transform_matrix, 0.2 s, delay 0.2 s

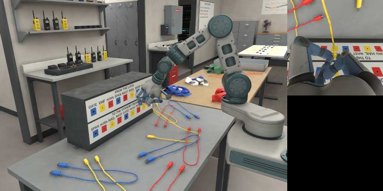R 638 22 147, 51 0 -86, 60 71 36, 22, tips 0 -25 127, -23 0 99, 0 17 156, -18 0 156. Base. Camera -8 963 571, 54 -78 -31, -83 -56 -2
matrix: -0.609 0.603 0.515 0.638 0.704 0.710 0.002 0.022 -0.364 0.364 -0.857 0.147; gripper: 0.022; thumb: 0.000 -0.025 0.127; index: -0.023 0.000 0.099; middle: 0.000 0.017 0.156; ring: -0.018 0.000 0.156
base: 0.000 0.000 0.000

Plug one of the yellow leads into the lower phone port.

matrix: -0.600 0.616 0.511 0.642 0.714 0.700 -0.006 0.022 -0.362 0.361 -0.860 0.114; gripper: 0.007; index: -0.023 0.000 0.098; middle: 0.000 -0.003 0.144; ring: 0.002 0.000 0.144
